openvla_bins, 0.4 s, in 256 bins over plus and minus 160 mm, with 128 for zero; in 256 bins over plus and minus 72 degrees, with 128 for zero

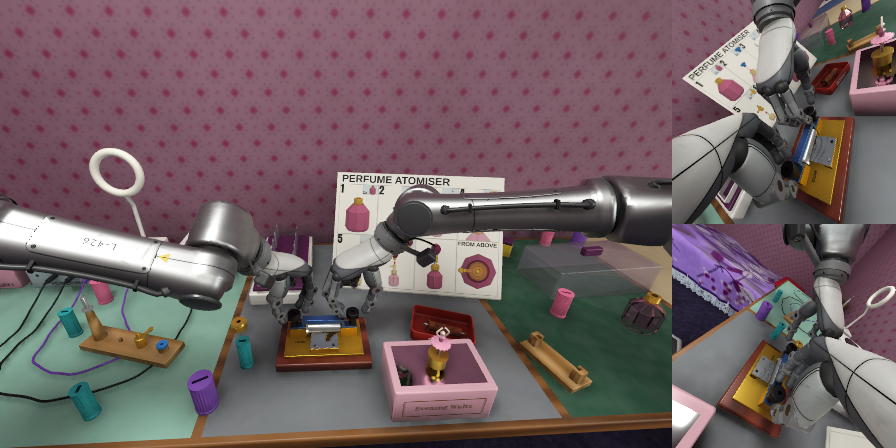R 33 163 589, 0 89 45, -100 0 1, 31, tips 15 27 134, 26 74 135, 6 75 135, -11 43 71. L -82 166 583, -1 90 43, -64 32 -70, 32, tips 15 -27 134, 26 -74 135, 6 -74 135, -11 -44 71. Base. Camera 1300, 0 -90 -45

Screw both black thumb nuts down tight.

128 128 128 129 55 92 78 128 128 128 128 128 128 128 128 128 128 128 128 128 128 128 129 56 92 77 128 128 128 128 128 128 128 128 128 128 128 128 128 128 128
